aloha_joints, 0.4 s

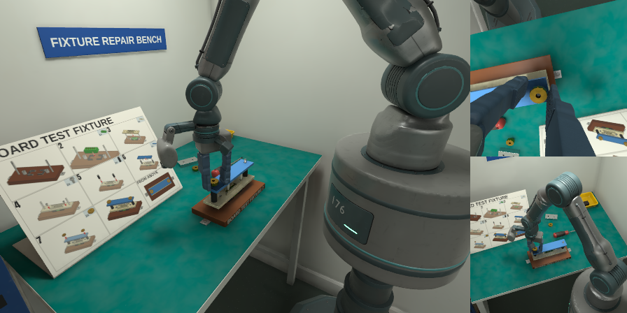R joints 24 37 119 1 24 55, 462 -191 109, 1 0 -100, 98 18 1, 37. Torso joints 258. Base. Camera 589 408 483, -29 -85 -43, -95 32 0
[0.420, 0.648, 2.069, 0.010, 0.416, 0.961, 0.42, 0.258, 0.000, 0.000, 0.000]

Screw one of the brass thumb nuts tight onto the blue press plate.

[0.413, 0.630, 2.110, 0.018, 0.397, 0.017, 0.42, 0.258, 0.000, 0.000, 0.000]
